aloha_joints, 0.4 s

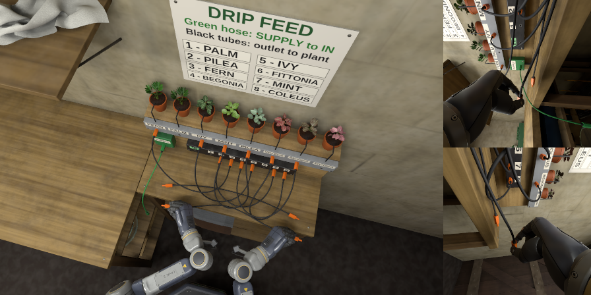R joints 14 7 -36 98 -70 -70 22, 517 -276 839, 22 -83 -51, 91 -1 41, 1, tips 16 36 124, 16 59 125, 7 45 63, -10 43 56, -22 42 51. L joints 12 22 -60 89 -62 -94 30, 517 186 832, 21 84 -50, -92 -1 -39, 1, tips 16 -36 124, 16 -58 125, 6 -45 62, -10 -43 56, -22 -42 51. Torso joints 497. Base. Camera 345 -47 1985, 36 9 -93, 25 -97 1
[0.201, 0.386, -1.043, 1.547, -1.076, -1.646, 0.516, 0.01, 0.016, -0.036, 0.124, 0.016, -0.058, 0.125, 0.006, -0.045, 0.062, -0.010, -0.043, 0.056, -0.022, -0.042, 0.051, 0.239, 0.129, -0.636, 1.708, -1.227, -1.217, 0.380, 0.01, 0.016, 0.036, 0.124, 0.016, 0.059, 0.125, 0.007, 0.045, 0.063, -0.010, 0.043, 0.056, -0.022, 0.042, 0.051, 0.497, 0.000, 0.000, 0.000]

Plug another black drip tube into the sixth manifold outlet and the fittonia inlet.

[0.308, 0.281, -1.094, 1.815, -0.969, -1.498, 0.171, 0.00, 0.020, -0.053, 0.118, 0.019, -0.041, 0.119, 0.006, -0.045, 0.062, -0.010, -0.042, 0.056, -0.022, -0.042, 0.050, 0.344, -0.026, -0.560, 2.025, -0.894, -0.951, -0.117, 0.00, 0.018, 0.051, 0.119, 0.019, 0.044, 0.120, 0.007, 0.045, 0.063, -0.010, 0.042, 0.056, -0.021, 0.041, 0.051, 0.497, 0.000, 0.000, 0.000]
